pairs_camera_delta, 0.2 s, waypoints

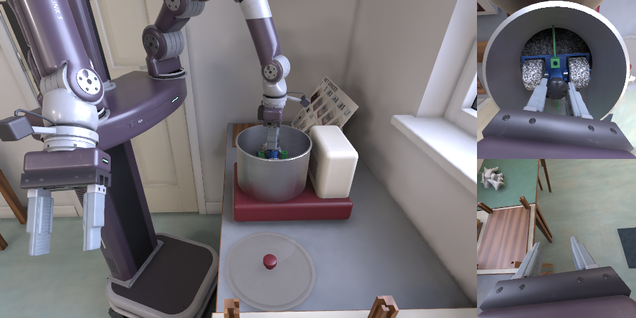R -228 111 356, 9 97 -21, -99 7 -8, 56. L 108 -53 844, 3 85 52, -23 52 -82, 37. Base. Camera 628, -2 -85 -53

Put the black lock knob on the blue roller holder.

R: position x=+0 y=+0 z=+0 rotation rx=-0.1 ry=+0.0 rz=+0.0 | L: position x=-2 y=-1 z=+1 rotation rx=+0.5 ry=-0.2 rz=+0.1 grip=+19 | base forward=-1 left=+0 turn_left=+0.0
